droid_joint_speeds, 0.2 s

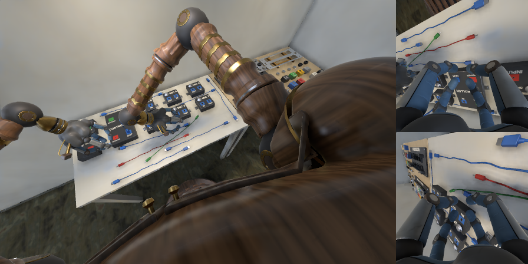R joints 4 97 -128 104 93 -97 42, 533 -115 84, 3 -72 -69, 58 57 -58, 35, tips 0 -27 179, 27 0 178, 0 27 179, -27 0 179. L joints 71 80 -97 119 94 -78 -13, 544 266 143, -9 -33 -94, -50 83 -24, 36, tips 0 28 179, 27 0 179, 0 -27 179, -27 -1 178. Torso joints 333. Base. Camera 94 -26 758, 42 -22 -88, -46 -89 0

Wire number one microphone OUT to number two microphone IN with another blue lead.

[0.13, -0.13, -0.14, 0.03, -0.21, 0.11, 0.01, 0.82, 0.000, 0.000, 0.000, 0.000, 0.000, 0.000, 0.000, 0.000, 0.000, 0.000, 0.000, 0.000, 0.00, 0.00, 0.00, 0.00, 0.00, 0.00, 0.00, 0.82, 0.000, 0.000, 0.000, 0.000, 0.000, 0.000, 0.000, 0.000, 0.000, 0.000, 0.000, 0.000, -0.001, 0.000, 0.000, 0.00]
